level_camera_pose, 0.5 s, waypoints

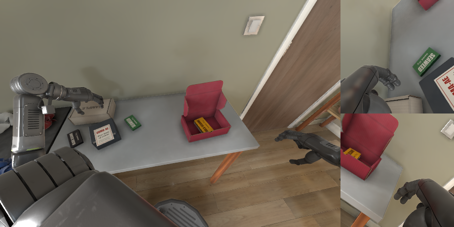R 439 459 225, -15 95 28, -23 -31 92, 70, tips 15 4 124, 24 89 126, 6 89 125, -10 41 67, -21 39 59. L -384 417 422, -12 97 19, -82 1 -57, 70, tips 15 -4 125, 24 -89 126, 6 -89 126, -10 -40 66, -22 -39 59. Base. Head 31 45. Camera 1379, -2 74 68, 100 2 0
R610615306485595528477469592070t500500500i500500500m500500500r500500500l500500500 L404604356488597519418501443070t500500500i500500500m500500500r500500500l500500500 B500500500 E500500

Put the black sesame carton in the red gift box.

L369628340487597518421500439070r500500499
